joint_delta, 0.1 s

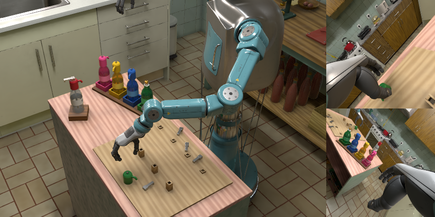R joints 52 73 -26 94 97 -80 -26, 462 -418 1164, 1 0 -100, 76 65 1, 67, tips 15 5 124, 21 88 125, 4 87 125. L joints 58 52 -51 67 54 -55 23, 603 461 988, 0 0 -100, -98 -19 0, 49, tips 15 -14 125, 24 -79 126, 7 -79 125. Torso joints 397. Base. Camera 701 1539 2098, -17 -75 -63, -98 22 0

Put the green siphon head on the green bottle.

R500500500500500500500499t500500500i500501500m500500500 L507472509380532548416501t500500500i500500500m500500500
